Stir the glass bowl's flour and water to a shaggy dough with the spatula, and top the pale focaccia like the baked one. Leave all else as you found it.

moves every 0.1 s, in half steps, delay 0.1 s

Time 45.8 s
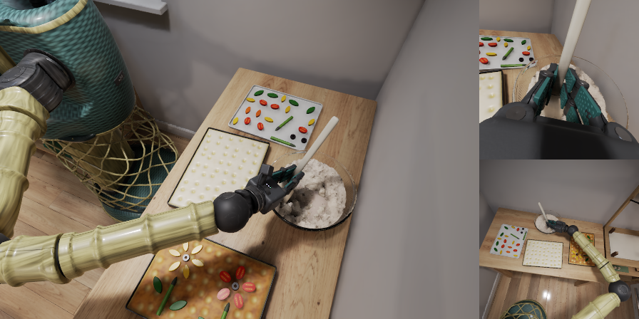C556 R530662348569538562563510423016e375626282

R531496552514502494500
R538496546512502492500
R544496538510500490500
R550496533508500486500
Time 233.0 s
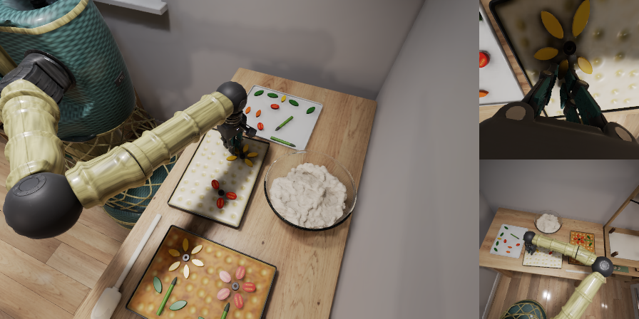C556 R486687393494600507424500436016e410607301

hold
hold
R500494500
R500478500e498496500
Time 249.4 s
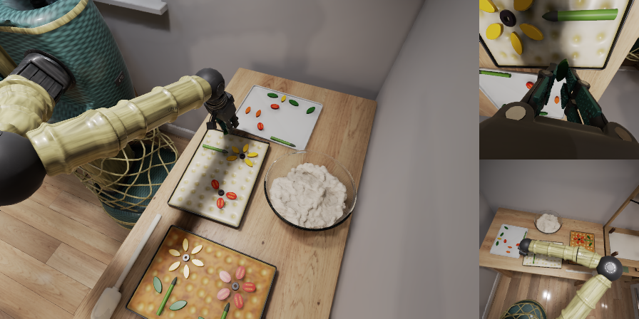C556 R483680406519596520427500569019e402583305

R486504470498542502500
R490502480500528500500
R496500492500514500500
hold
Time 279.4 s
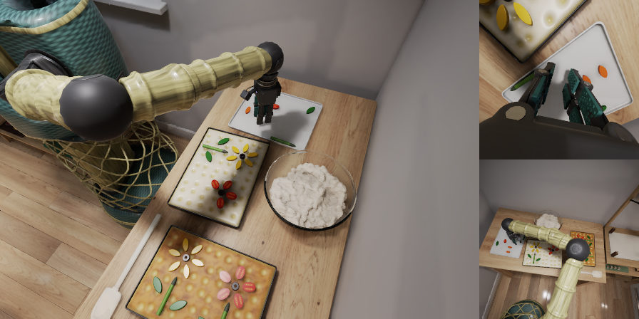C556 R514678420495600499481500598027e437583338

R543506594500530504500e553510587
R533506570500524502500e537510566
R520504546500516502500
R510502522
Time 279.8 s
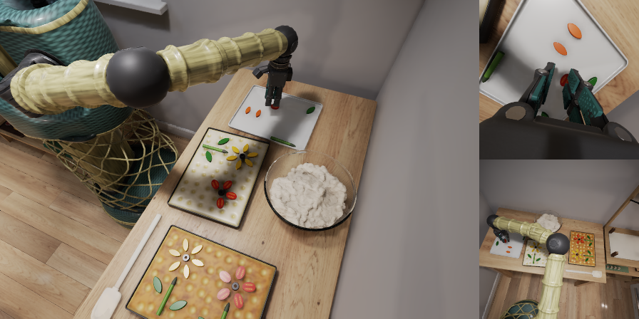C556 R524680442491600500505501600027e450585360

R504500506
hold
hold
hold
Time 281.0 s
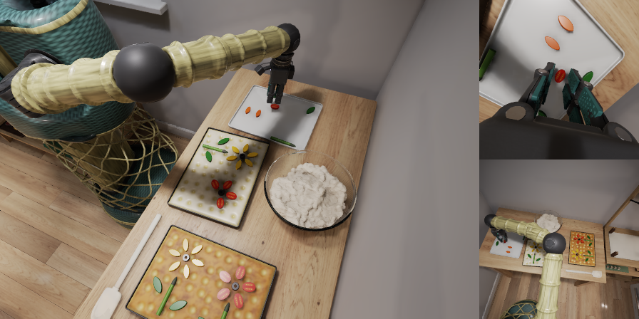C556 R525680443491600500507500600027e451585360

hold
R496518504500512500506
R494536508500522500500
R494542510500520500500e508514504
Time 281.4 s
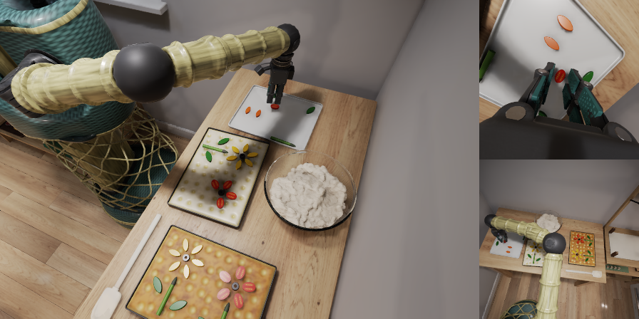C556 R525681443491600501510500599027e451585361

R496540508500516500500e508518502
R498538504e508518502
R500532502
R500518500
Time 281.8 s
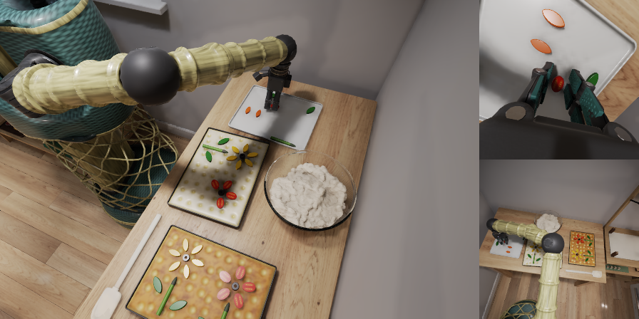C556 R524691445491600502522500598033e453589362

hold
hold
hold
hold
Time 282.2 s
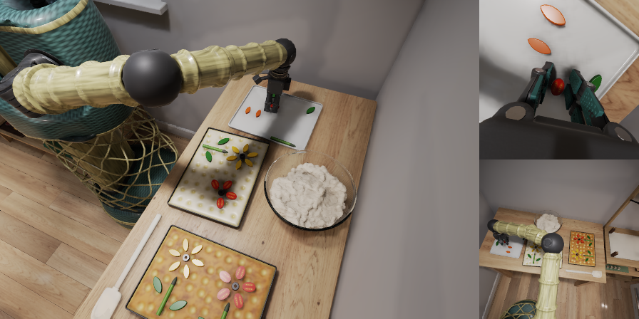C556 R524693445491600502522500598033e453589362

hold
hold
R500500500500500500490
R500500500500500500490
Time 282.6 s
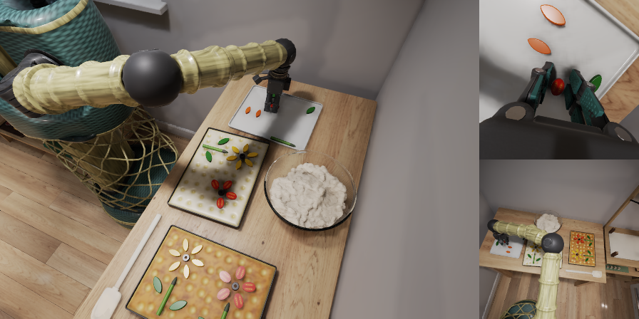C556 R524693445491600502522500598033e453589362

R500502500500500500491
R500500502
R500498502
R500480502
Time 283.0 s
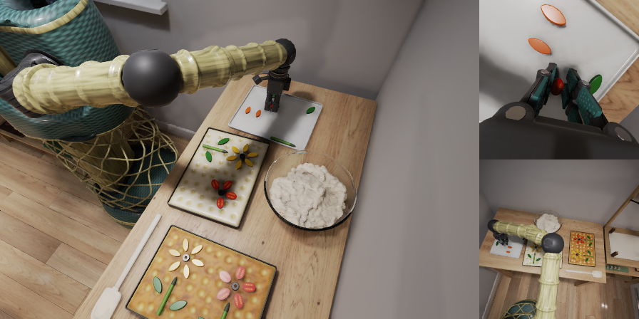C556 R524693445491600502522500598021e453589362

R498460496
R488444478500498500500e478474474
R474444456500494500500e467472452
R457462426500490500500e453474429
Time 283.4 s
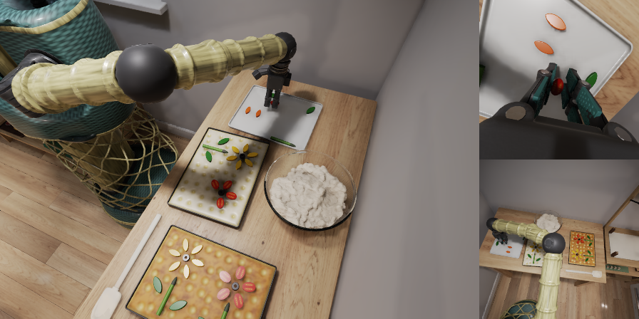C556 R522684442491600502521500598021e448584356

R445482405500486502500e445482413
R439492397500484502500e437490405
R439492395500484500500e433494407
R439494395500484502500e429498409
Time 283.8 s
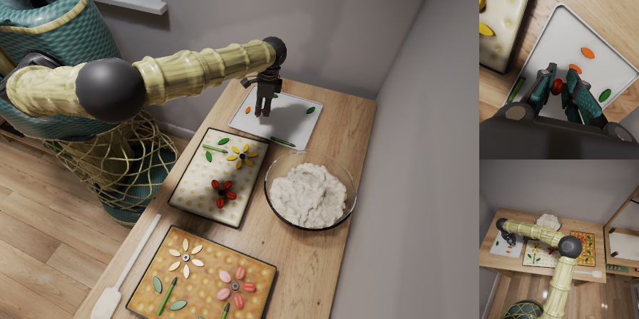C556 R512680424491600501512500599021e438581341

R439496395498484502500e427498415
R441500395498484502500e425504417
R441500397500486502500e421510419
R439502397500486502500e415512421
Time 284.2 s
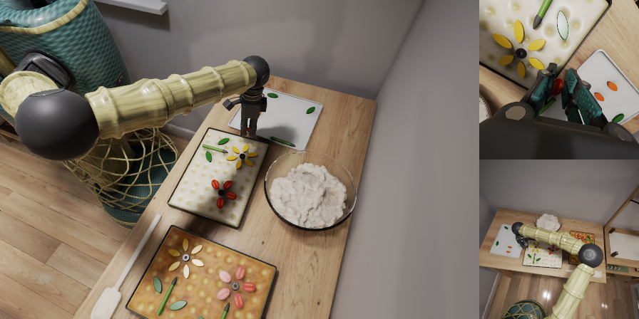C556 R497678398491600500498500600021e418581317

R439500393498484500500e411516423
R439500395498484500500e409520429
R439504395498484502500e407524433
R439506397498484502500e405530437
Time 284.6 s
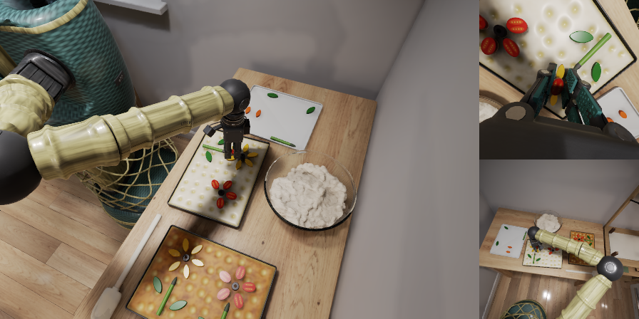C556 R485679377492600500488500599021e402584304

R441508397498486502500e405534441
R445510403498486502500e409536449
R451510415498488502500e420534459
R463508436498490502500
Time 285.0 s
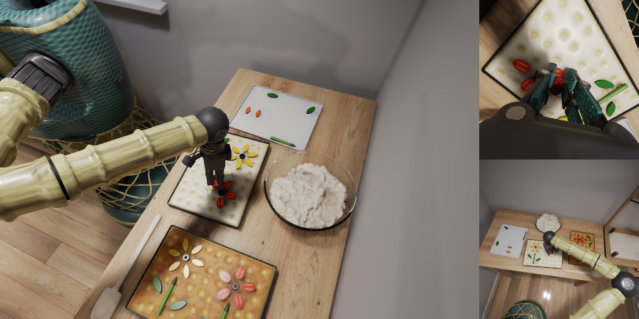C556 R471681353492600498476500597021e377594289

R476506458
R488502478498496500500
hold
hold
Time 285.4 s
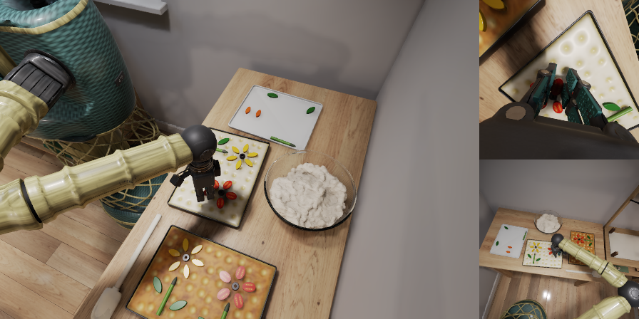C556 R467682345492600498472500596021e371596286

hold
hold
hold
hold
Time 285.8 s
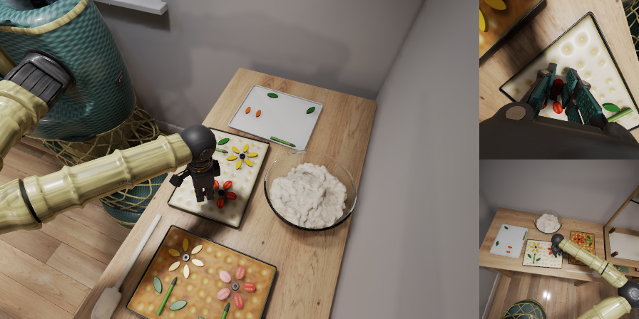C556 R467682345492600497472500596021e371596286

hold
R500512502
R500522502
R500526500
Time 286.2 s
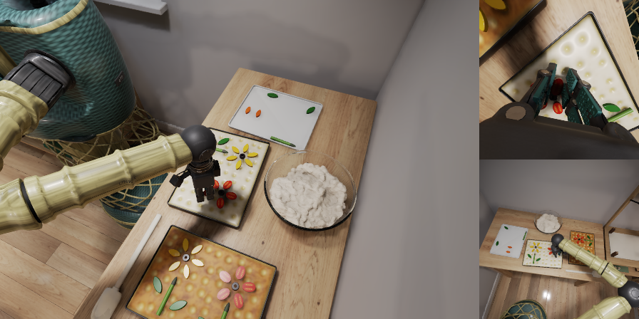C556 R467683345492600497472500596021e371596286

R500524500
R500514502
hold
hold
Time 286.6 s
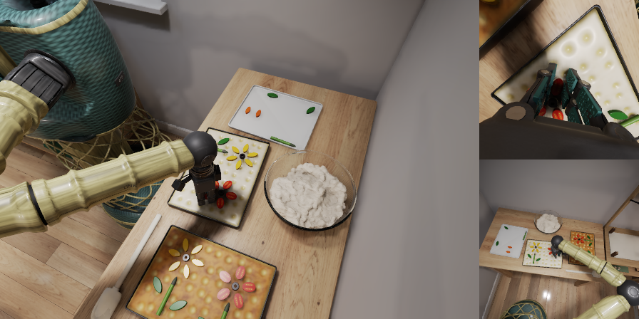C556 R467687345491600497472500596021e372597286

hold
hold
R500500500500500500506
hold
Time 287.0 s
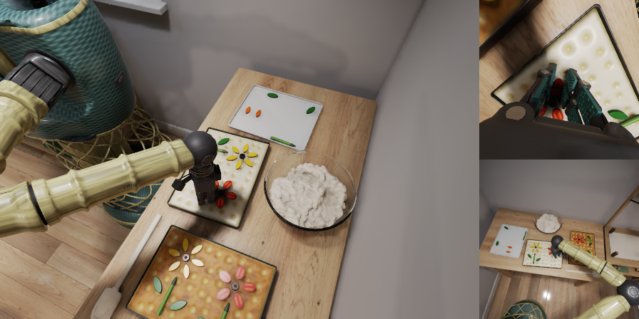C556 R467687345492600497472500596021e372597286

hold
hold
hold
R500486502
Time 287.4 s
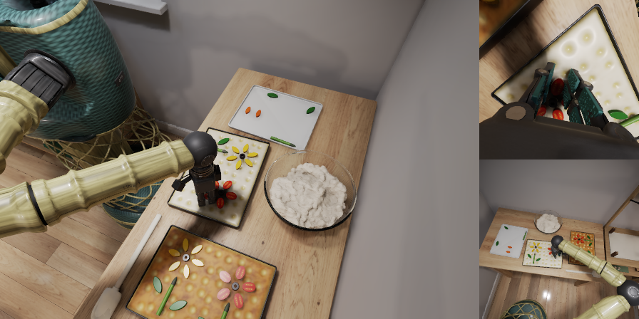C556 R467687345492600497472500596027e372598286

R500466504e494494500
R514458530500494500500e520482512
R533466566500486500500e556466527
R547480593500478502500e586460543
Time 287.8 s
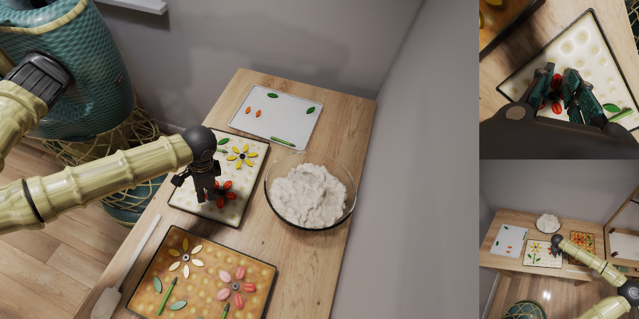C556 R469681349492600497469500595027e377593289

R555490607500476500500e601462553
R555496611500474500500e605468559
R555498611500474500500e605474565
R557500613500474500500e601480569
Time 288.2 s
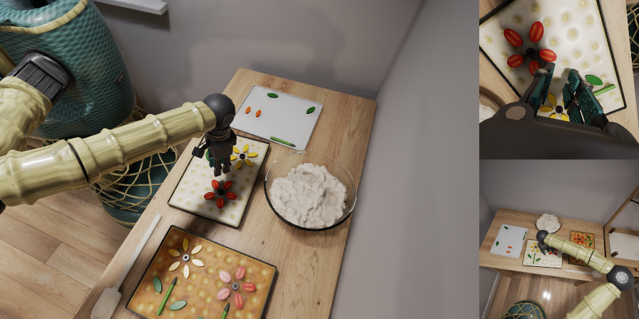C556 R480679372491600495451500587027e400586302

R557498613502474498500e595484571
R555498613502474498500e591488575
R557498613502474498500e591494579
R559500613500474498500e587498583
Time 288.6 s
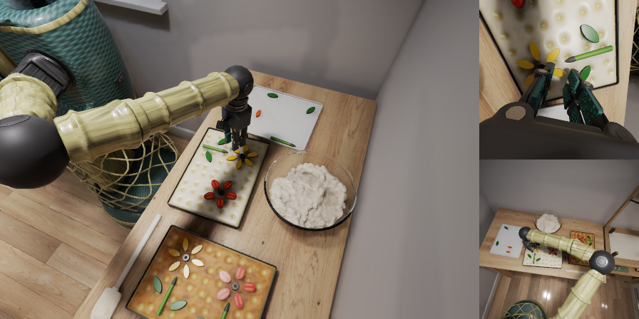C556 R492679397493600494435500576027e421583320

R557500613500474500500e583502587
R557500613502474500500e579506589
R557500611502474498500e573510589
R557502611500474498500e569514593
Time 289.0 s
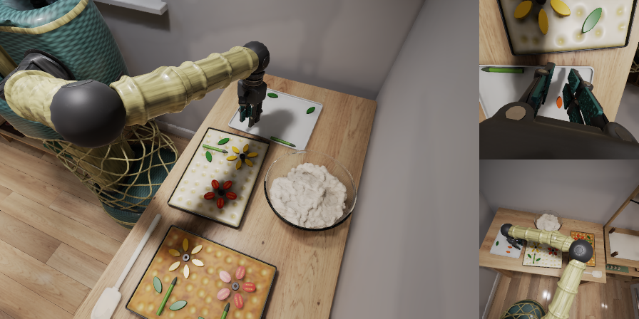C556 R505679422493600493421499562027e439584340

R557504611500474498500e565518595
R557508611502474498500e561522597
R557512611502474498500e557526599
R555514603500474498500e551528597
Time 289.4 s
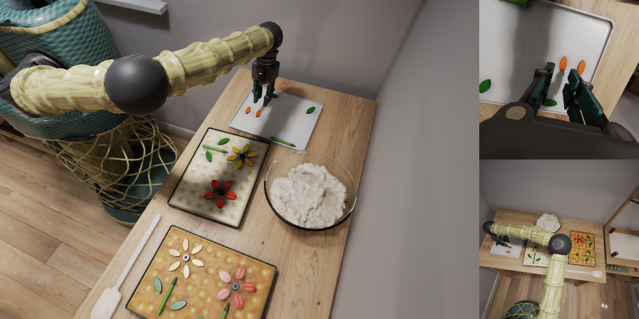C556 R517680447495600492411499545027e453589362

R551514597500476498500e543528594
R541512578500482498500e531526574
R529508552500488498500
R516502526502494498500
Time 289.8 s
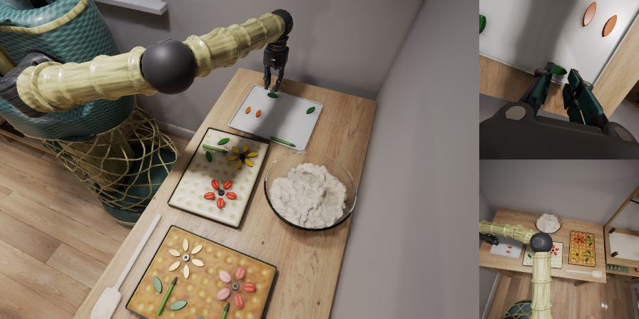C556 R527683466496600491405499530027e460594379

hold
hold
hold
hold
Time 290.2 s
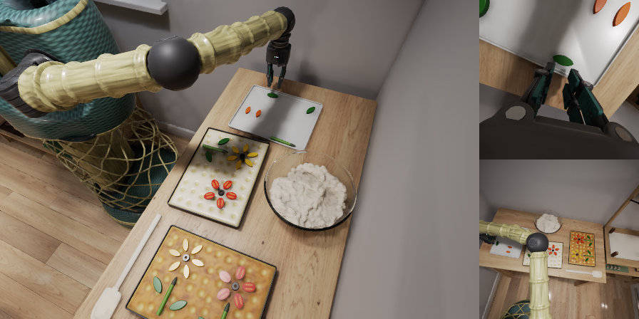C556 R528683468497600492404499528027e460594380

hold
R500500500
R498502492500500500529
R494506480500504500500
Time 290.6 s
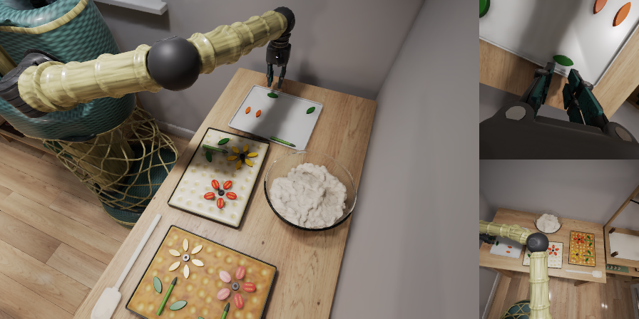C556 R528683468497600492404500528027e460594380

R490510466500506500500
R486516454500508500500e490502458
R488522458500508500500e492508460
R492526472500506500500e496510476
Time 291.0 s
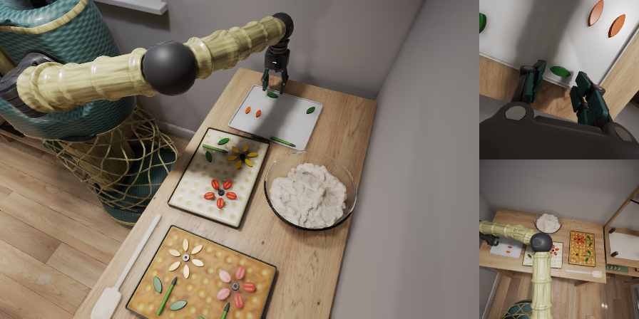C556 R526686460497600492406500533056e458594371

R496526488e500510490
R500526498e504514498
R500520500
hold
